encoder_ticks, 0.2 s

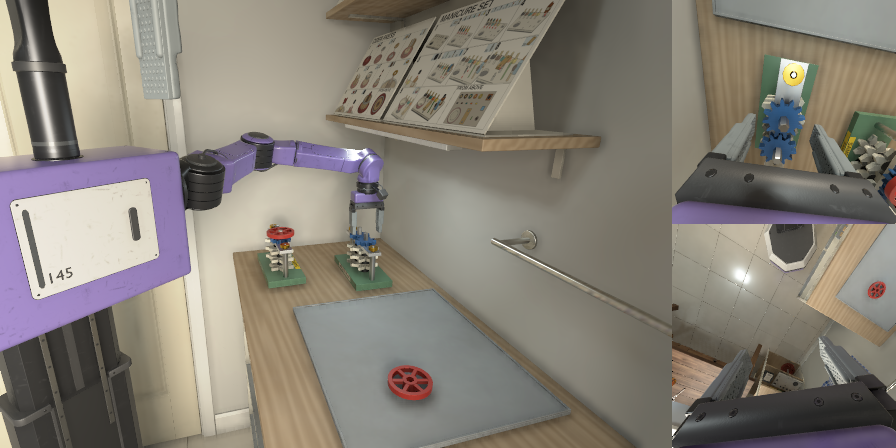R joints 157 -1 16 49 48 -140 67, 508 -165 581, 0 0 -100, 0 100 0, 94. L joints 73 116 93 72 72 97 -116, 187 775 171, 1 0 -100, -66 -75 0, 76. Torso joints 833. Base. Camera 764 -285 572, -52 80 -30, 84 55 1
3836,2039,2232,2603,2595,456,2814,94,2884,3371,3103,2863,2865,3147,731,76,833,0,0,2048

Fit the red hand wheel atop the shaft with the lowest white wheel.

3834,2038,2232,2601,2596,455,2814,94,2861,3390,3176,2931,2830,3206,754,76,833,0,0,2048
